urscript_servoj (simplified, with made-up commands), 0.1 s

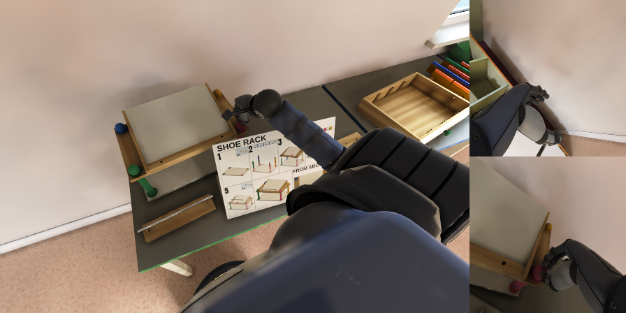R joints -5 39 4 119 17 -73 34, 481 -395 223, 12 -4 -99, 93 -33 13, 9, tips 15 35 124, 24 59 125, 6 59 125, -10 40 66, -22 39 59. L joints 61 107 -106 122 -51 -43 139, 420 520 308, 62 17 -77, -74 -20 -64, 78, tips 15 -1 124, 21 -93 126, 4 -93 125, -12 -94 122, -28 -95 107. Torso joints 827. Base. Head -40 56. Camera 103 -45 766, 42 -36 -83, -64 -77 0
right: servoj([-0.0898, 0.6771, 0.0769, 2.0801, 0.2987, -1.2758, 0.6012])
right: rq_move(231)
right: set_thumb([0.015, 0.035, 0.124])
right: set_index([0.024, 0.059, 0.125])
right: set_middle([0.006, 0.059, 0.125])
right: set_ring([-0.010, 0.040, 0.066])
right: set_little([-0.022, 0.039, 0.059])
left: servoj([1.0566, 1.8648, -1.8512, 2.1321, -0.8817, -0.7458, 2.4259])
left: rq_move(49)
left: set_thumb([0.015, -0.001, 0.124])
left: set_index([0.021, -0.093, 0.126])
left: set_middle([0.004, -0.093, 0.125])
left: set_ring([-0.012, -0.094, 0.122])
left: set_little([-0.028, -0.095, 0.107])
set_torso([0.827])
set_base([0.000, 0.000, 0.0000])
set_head([-0.6995, 0.9853])

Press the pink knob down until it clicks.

right: servoj([-0.0994, 0.6575, 0.0580, 2.0309, 0.2769, -1.2230, 0.5956])
right: rq_move(238)
right: set_thumb([0.016, 0.038, 0.123])
right: set_middle([0.006, 0.059, 0.124])
right: set_ring([-0.010, 0.040, 0.064])
right: set_little([-0.021, 0.040, 0.057])
left: servoj([1.0563, 1.8570, -1.8446, 2.1323, -0.8642, -0.7460, 2.4089])
left: rq_move(50)
left: set_ring([-0.012, -0.093, 0.121])
set_base([0.000, 0.000, -0.0001])
